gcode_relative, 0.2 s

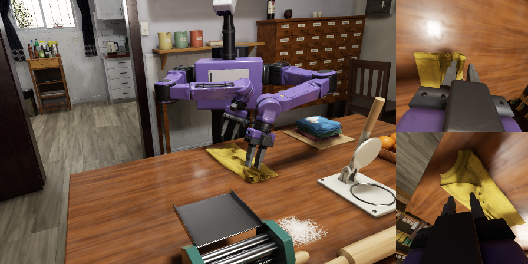R 374 9 85, 17 -32 -93, 6 95 -32, 36. L 605 108 65, 27 -24 -93, 43 -84 34, 28. Base. Camera 1503 69 531, -92 -16 -35, -15 99 -5

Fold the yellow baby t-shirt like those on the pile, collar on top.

T1 G91 G1 X1.0 Y-9.1 Z0.5 A3.8 B1.3 C-6.8 S36.3
T2 G91 G1 X2.1 Y-2.7 Z0.3 A2.4 B1.9 C0.2 S28.3
